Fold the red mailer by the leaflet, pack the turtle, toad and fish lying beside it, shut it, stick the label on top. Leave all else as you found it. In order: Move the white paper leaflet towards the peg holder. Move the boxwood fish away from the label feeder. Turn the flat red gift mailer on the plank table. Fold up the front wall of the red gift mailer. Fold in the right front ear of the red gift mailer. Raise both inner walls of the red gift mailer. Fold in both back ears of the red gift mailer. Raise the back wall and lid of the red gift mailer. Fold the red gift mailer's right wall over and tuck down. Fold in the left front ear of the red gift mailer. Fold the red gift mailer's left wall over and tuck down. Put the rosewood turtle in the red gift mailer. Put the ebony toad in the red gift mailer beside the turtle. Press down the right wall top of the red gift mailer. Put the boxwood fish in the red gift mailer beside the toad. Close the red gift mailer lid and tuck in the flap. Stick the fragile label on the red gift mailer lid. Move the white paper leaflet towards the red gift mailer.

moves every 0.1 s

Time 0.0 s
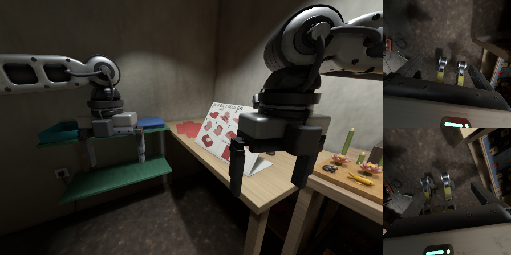C517 R534541296500600500599500516110e603499277 L453546322500600500599500516110e406502268 E492517

hold
R500498500 L500498500
R500494500e500494500 L500494500e500494500
R500488500e500488500 L500488500e500488500
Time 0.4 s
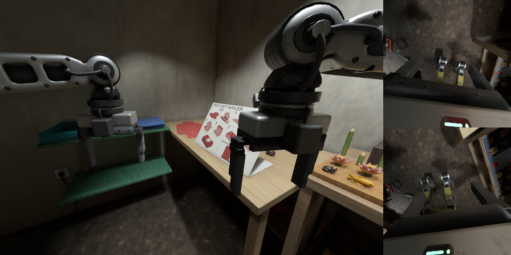C517 R534541296500600500599500516110e603499277 L453546322500600500599500516110e406503268 E492517

R500483500e500483500 L500483500e500483500
R500479500e500480500 L500479500e500480500
R500474500e499478500 L500474500e501477500
R500475500e499478500 L500475500e501478500
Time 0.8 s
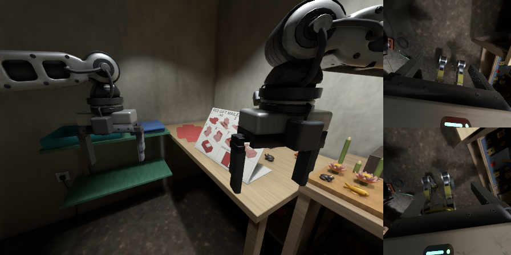C517 R534539296500600500599500516110e602500277 L452544322500600500599500516110e406503268 E492517

R500479500e500479500 L500478500e500479500
R500480500e500479500 L500480500e500479500
R500480500e500479500 L500480500e500479500
R500479500e500479500 L500480500e500479500
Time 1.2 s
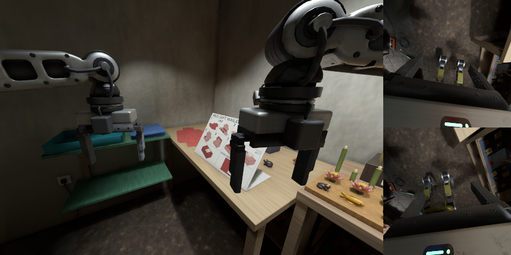C517 R534539296500600500599500516110e602499277 L453544322500600500599500516110e406503268 E492517

R500479500e500479500 L500479500e500479500
R500479500e500479500 L500479500e500479500
R500480500e500479500 L500479500e500479500
R500480500e500479500 L500480500e500479500
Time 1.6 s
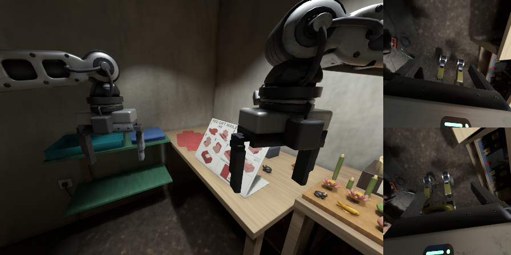C517 R534540296500600500599500516110e602499277 L453544322500600500599500516110e406503268 E492517

R500480500e500480500 L500481500e500480500
R500481500e500481500 L500481500e500481500
R500481500e500481500 L500481500e500481500
R500481500e500480500 L500480500e500481500
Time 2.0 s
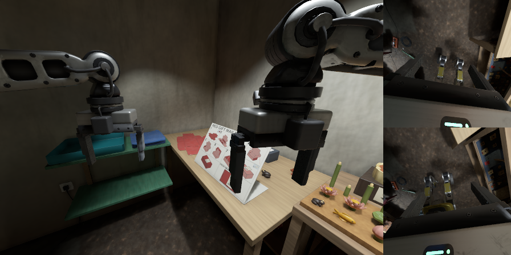C517 R534539296500600500599500516110e602499277 L453544322500600500599500516110e406503268 E492517

R500481500e500480500 L500480500e500480500
R500482500e500481501 L500482500e499481500
R500486500e501482501 L500486500e498482500
R500492500e501487500 L500492500e499488500
